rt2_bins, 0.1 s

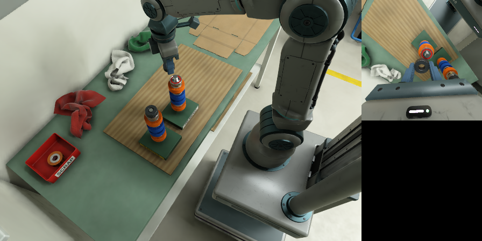R 446 -43 1104, 0 0 -100, -70 71 0, 37. Base. Camera 142 404 1693, 26 -42 -87, -89 -44 -6

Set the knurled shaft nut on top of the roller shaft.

0 124 128 125 128 128 131 192 128 128 128
